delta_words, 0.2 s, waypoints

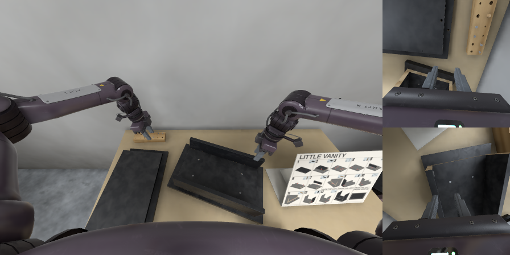R 308 540 285, -11 98 -13, -41 -17 -89, 36. L -220 547 408, 22 97 -5, 9 3 100, 36. Base. Head 0 50. Camera 1501, 0 77 64, 100 0 0

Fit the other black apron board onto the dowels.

R right 14 down 29 away 14 tipaway 6 ccw 4 tipright 5 L right 55 away 1 cw 3 tipright 3 B500500500
